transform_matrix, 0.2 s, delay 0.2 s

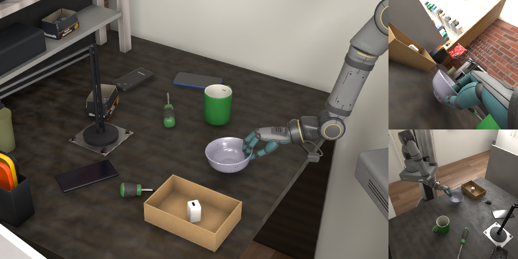R 304 410 59, 16 53 -83, 26 79 55, 0, tips 13 35 104, 17 45 105, 5 46 105. Camera -823 847 963, 80 -21 -57, -24 -97 1
matrix: -0.952 0.258 0.164 0.304 0.306 0.794 0.526 0.410 0.006 0.551 -0.835 0.059; gripper: 0.000; thumb: 0.013 0.035 0.104; index: 0.017 0.045 0.105; middle: 0.005 0.046 0.105

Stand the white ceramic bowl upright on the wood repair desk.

matrix: -0.955 0.261 0.144 0.305 0.298 0.840 0.454 0.410 -0.002 0.476 -0.879 0.039; thumb: 0.018 0.060 0.091; index: 0.016 0.026 0.096; middle: 0.004 0.035 0.099
